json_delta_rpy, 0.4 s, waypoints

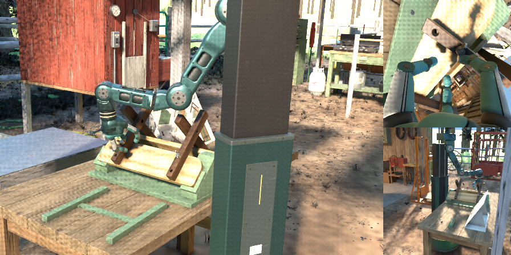R 328 281 149, 37 -61 -71, 43 -56 71, 49, tips 0 -31 153, 32 18 154, -27 15 152. Base. Camera -1286 780 641, 88 -42 -25, -42 -91 4

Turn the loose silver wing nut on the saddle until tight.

{"arm": {"position": {"x": 1.2, "y": 25.1, "z": -18.2}, "rotation": {"roll": -0.1, "pitch": 0.3, "yaw": 0.0}, "grip": 0.30, "thumb": {"thumb_x": 0.0, "thumb_y": -0.1, "thumb_z": -0.6}, "index": {"index_x": -5.0, "index_y": -3.1, "index_z": -1.1}, "middle": {"middle_x": -0.3, "middle_y": 0.2, "middle_z": -0.1}}}
